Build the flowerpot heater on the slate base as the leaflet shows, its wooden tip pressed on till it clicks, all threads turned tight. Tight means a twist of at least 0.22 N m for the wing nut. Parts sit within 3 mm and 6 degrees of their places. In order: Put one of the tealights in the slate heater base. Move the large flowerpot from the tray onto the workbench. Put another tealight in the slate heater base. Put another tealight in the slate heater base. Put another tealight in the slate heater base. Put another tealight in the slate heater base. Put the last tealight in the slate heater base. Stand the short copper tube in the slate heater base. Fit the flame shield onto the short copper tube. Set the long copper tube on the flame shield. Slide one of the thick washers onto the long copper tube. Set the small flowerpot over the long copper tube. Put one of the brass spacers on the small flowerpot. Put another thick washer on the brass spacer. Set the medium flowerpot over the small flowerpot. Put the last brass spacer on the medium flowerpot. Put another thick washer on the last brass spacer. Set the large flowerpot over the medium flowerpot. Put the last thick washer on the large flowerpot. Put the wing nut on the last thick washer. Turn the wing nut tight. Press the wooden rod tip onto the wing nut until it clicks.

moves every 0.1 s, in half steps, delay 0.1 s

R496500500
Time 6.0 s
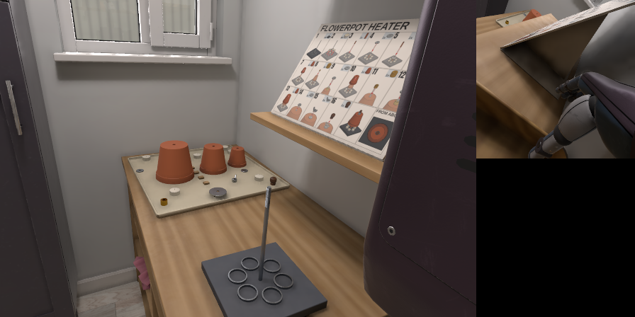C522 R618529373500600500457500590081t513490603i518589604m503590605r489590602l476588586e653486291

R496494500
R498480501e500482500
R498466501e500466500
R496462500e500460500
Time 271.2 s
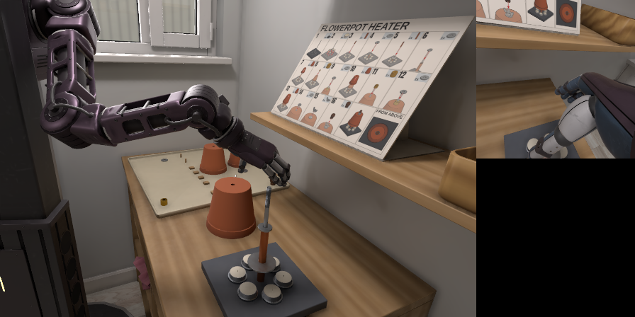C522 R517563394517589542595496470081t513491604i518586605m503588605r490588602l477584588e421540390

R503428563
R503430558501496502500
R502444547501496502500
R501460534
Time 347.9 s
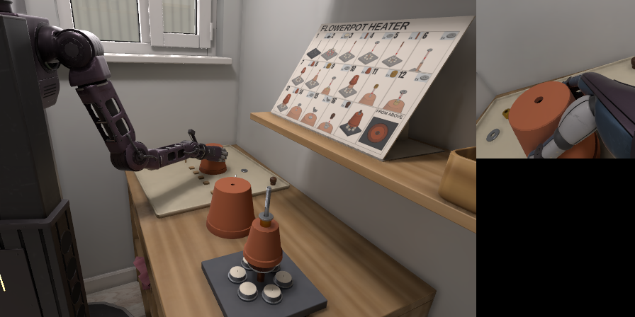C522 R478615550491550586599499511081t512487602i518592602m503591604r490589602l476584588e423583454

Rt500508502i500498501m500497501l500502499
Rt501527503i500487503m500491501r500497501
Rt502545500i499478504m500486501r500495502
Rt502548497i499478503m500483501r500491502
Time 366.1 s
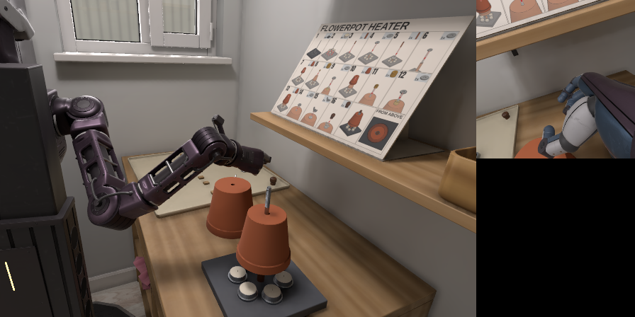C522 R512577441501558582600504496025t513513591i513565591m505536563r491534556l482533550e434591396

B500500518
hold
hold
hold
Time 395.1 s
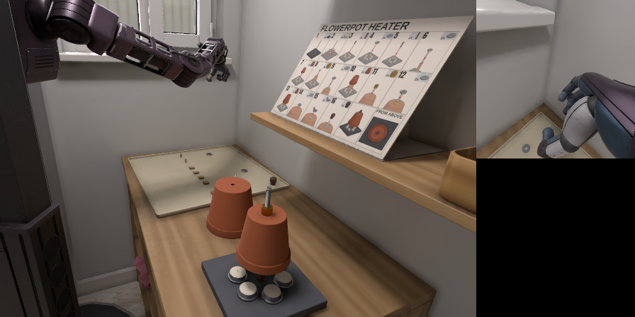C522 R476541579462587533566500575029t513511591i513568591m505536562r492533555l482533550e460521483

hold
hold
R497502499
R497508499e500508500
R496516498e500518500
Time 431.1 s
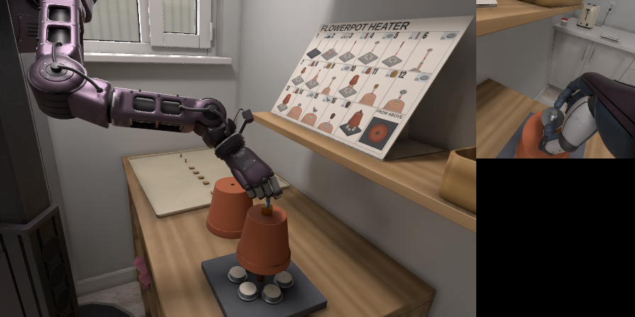C522 R520573383543587525549501413017t514516591i515553592m505537554r491535549l482534544e423523382

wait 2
R498514501499502498500
R498526501
R499526503
R499520503499500498500e506506506
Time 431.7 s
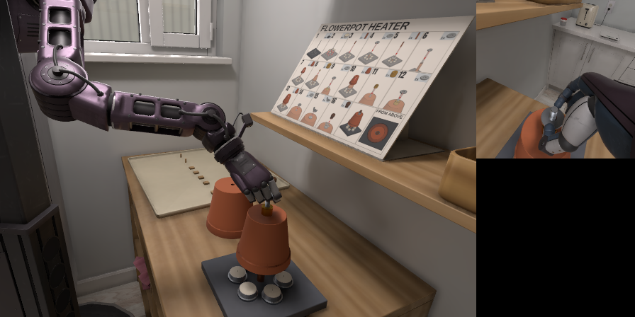C522 R520576383544586524548500413017t514516591i515553592m505537554r491535549l482534544e423525383

R497518502
R497514502
R497508502
hold
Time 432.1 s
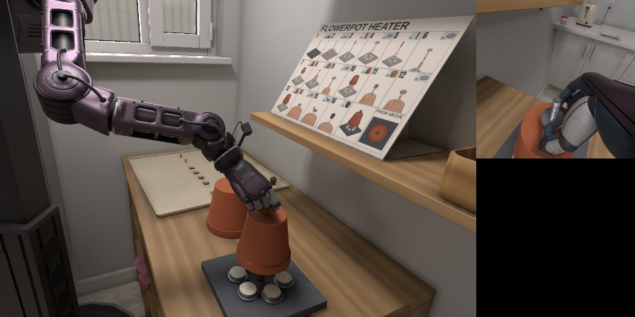C522 R520580383545586524549499413017t514516591i515553592m505537554r491535549l482534544e423526385

hold
hold
R499498503t500501499i501497499
R499496503t499500500i500499500
Rt500498500i500502500
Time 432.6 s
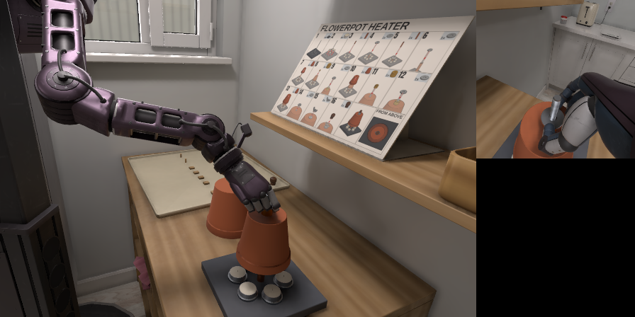C522 R520580383545586524549499413017t514516591i515553592m505537554r491535549l482534544e423526385

R496494500t498495500i499505500
R489484497t499494500i498512499m500500502r500500502l500500501
R480470493t500499499i499510499m500500505r500499504l500498502
R468458488m500500505r500500503l500499504
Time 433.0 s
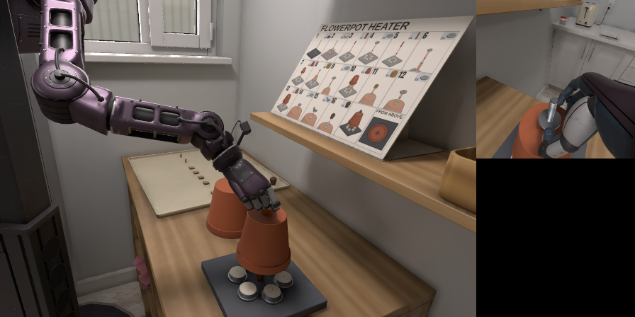C522 R519578382545586524548499413026t512511591i514562592m505537555r491535550l482534545e423526384

R460456486t501503500m500500505r500501503
R458462487r500500502l501500503
R463474491t500501500m500500502l500500501
R477486497r500500501l500500501
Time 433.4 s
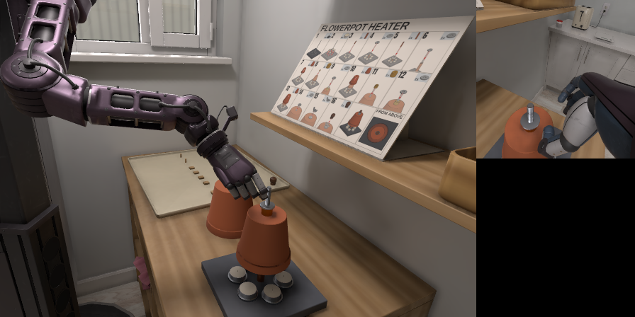C522 R511570379545586524548499412025t514513591i513565591m505537561r491535553l482533549e415522379

Rm500500501r500500501l500500501
hold
Rr500499501
hold
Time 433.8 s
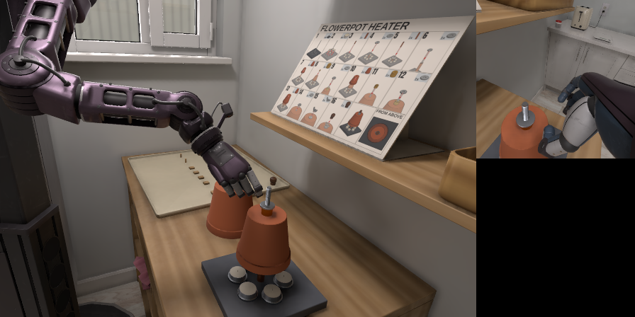C522 R510569378545586524548499413025t513514590i513565591m505537562r491535555l482533550e412521377

Rt500500501i500501502
Rt501496507i499506508
Rt501488512i499514512
Rt502481512i500518510
Rt500481506
Rt499489501i501508500
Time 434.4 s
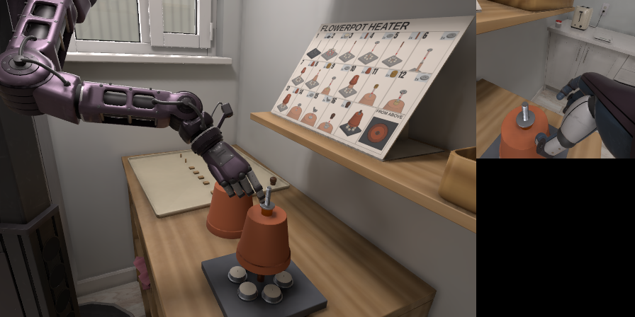C522 R510569378545586524548499413045t515502603i512581604m505537562r491534555l482533550e412521377

Rt498495499
hold
hold
R495490515497496502500t499511501i499488501
R487482530491490505500
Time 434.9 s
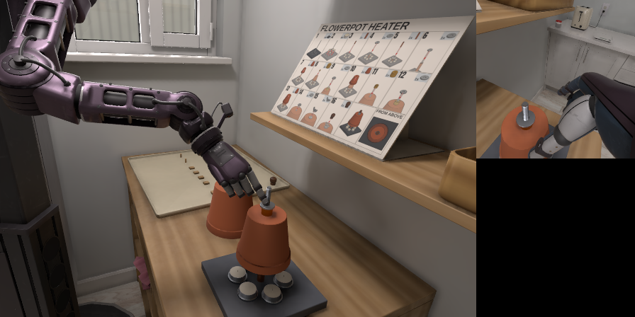C522 R510569379545586524549499413059t513491604i513588604m505537562r491534555l482533550e412521377

R479472549486482508500t500512500i500489500
R475468560485478511500t500505500i500497500e497494495
R474478572483474510500t500503500i500498500e501502502
R475498581483472510500
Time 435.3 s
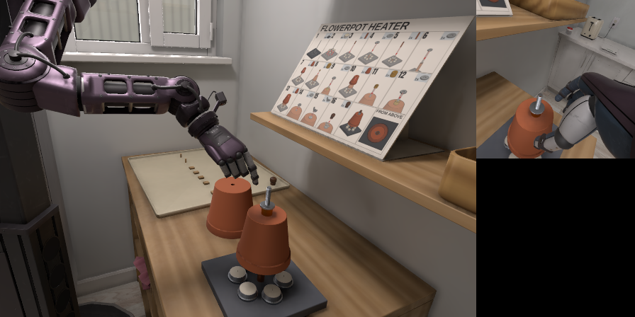C522 R506563389536591521560494420040t513504605i512575605m505537562r491534555l482533550e411519376

R478518586482470508500t500501500
R477532589482470508500
R478540591482468508500
R478540591482468508500e524520521
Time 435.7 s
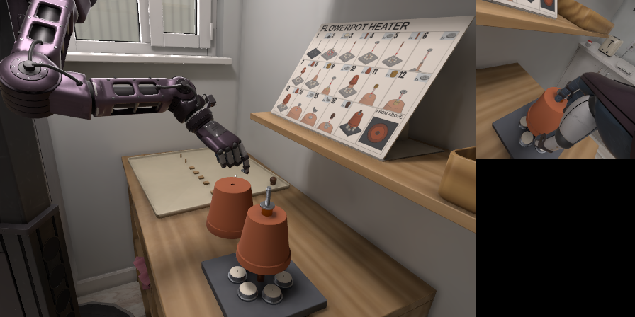C522 R501568406527595515576489436038t512505605i512574605m505537562r491534555l482533550e413522379

R476540592482470505500e526520522
R478540591482470505500
R478540591482470505500
R478538591482470505500
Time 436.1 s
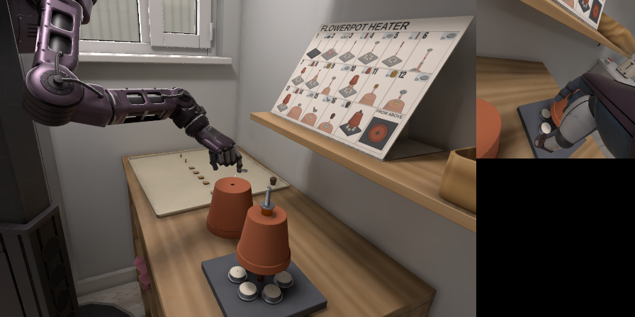C522 R496577425520598507589485456038t512505605i512574605m505537562r491534555l482533550e417527384

R480534590483470503500
R483532583485472502500e531520535
R486524565488478502500
R491516544491486500500
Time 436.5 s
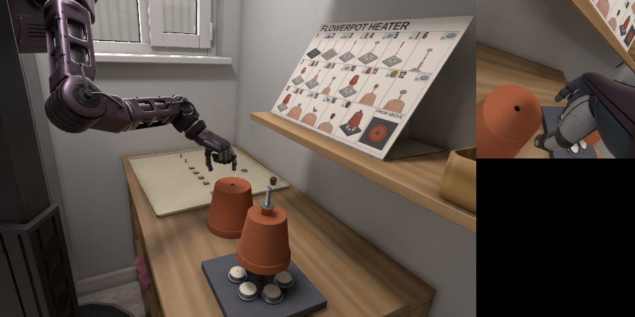C522 R493584442517599499596483477038t512505605i512574605m505537562r491534555l482533550e423533392

R493508525
R496502509500498500500
hold
hold
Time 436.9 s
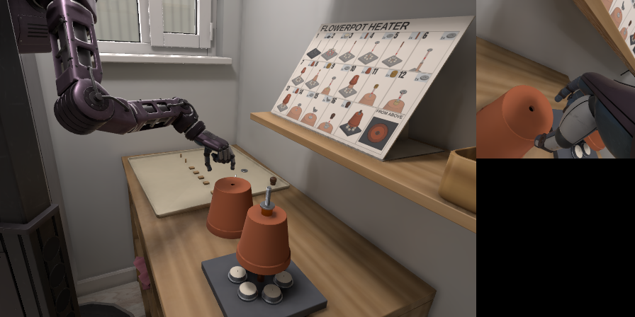C522 R492586446517598497597483482038t512505605i512574605m505537562r491534555l482533550e425535395

hold
R500514509
R502530515
R501542518
